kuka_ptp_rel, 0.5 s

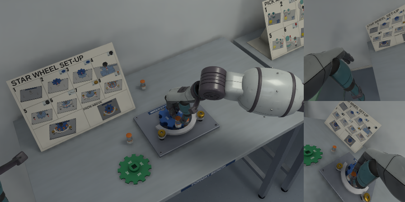R joints 141 82 -97 114 75 -66 35, 699 -458 106, -1 0 -100, 100 0 -1, 6, tips 21 39 153, 24 75 155, 9 56 78. L joints 142 43 -76 102 75 -93 57, 778 144 314, 0 1 -100, -100 -1 0, 119, tips 22 14 152, 30 -130 154, 6 -130 154. Torso joints 294. Camera 267 107 946, 49 -49 -72, -75 -66 -6

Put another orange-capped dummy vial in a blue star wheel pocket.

R: PTP_REL {A1 -0.73, A2 -0.61, A3 -0.16, A4 -0.72, A5 -0.49, A6 0.96, A7 0.16}
R: GRIP(0.0)
